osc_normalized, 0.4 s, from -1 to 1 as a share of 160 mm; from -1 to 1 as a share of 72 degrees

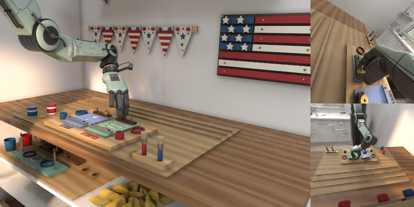R 563 194 67, 0 -2 -100, -11 -99 2, 17, tips 20 37 148, 32 74 150, 8 73 149, -13 51 67. Base. Camera 192 -825 380, 45 86 -24, 89 -45 2

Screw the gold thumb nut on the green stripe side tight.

[0.006, 0.002, 0.005, 0.000, -0.004, -0.240, 0.71, -0.021, -0.088, 0.021, 0.011, 0.065, 0.018, -0.002, 0.032, 0.012, 0.000, 0.000, 0.000, 0.000, 0.000, 0.000]
